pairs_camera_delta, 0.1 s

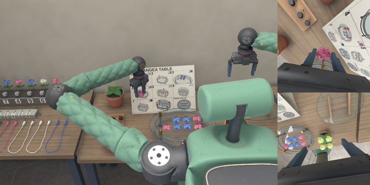R 533 -98 1397, 7 80 59, 100 -6 -5, 110. L 9 6 1632, 6 80 59, 75 -43 50, 47. Camera 1168, -7 -80 -59

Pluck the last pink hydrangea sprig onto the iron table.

R: position x=+0 y=+0 z=+0 rotation rx=+0.1 ry=+0.0 rz=+0.0 | L: position x=+39 y=+25 z=-25 rotation rx=-0.2 ry=-0.1 rz=-0.7 grip=-2
